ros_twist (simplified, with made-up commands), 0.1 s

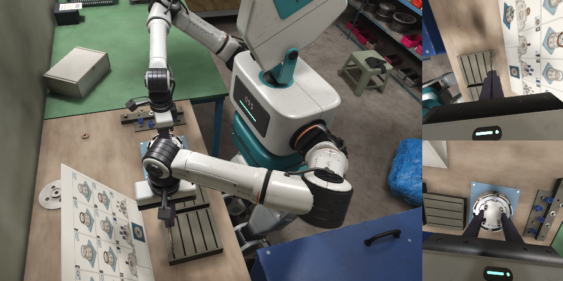R 395 -92 82, 0 0 -100, -15 -99 0, 50. L 481 209 132, 0 0 -100, 99 -17 0, 1. Base. Camera 565 572 855, -31 -59 -74, -91 41 5

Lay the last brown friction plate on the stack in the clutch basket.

right_twist: {linear: {x: 0.019, y: -0.001, z: 0.182}, angular: {x: -0.07, y: -0.28, z: 0.18}}
right_gripper: {position: 0.050}
left_twist: {linear: {x: 0.004, y: -0.004, z: 0.203}, angular: {x: 0.00, y: 0.00, z: 0.00}}
left_gripper: {position: 0.000}
cmd_vel: {linear: {x: 0.000, y: 0.000}, angular: {z: 0.00}}
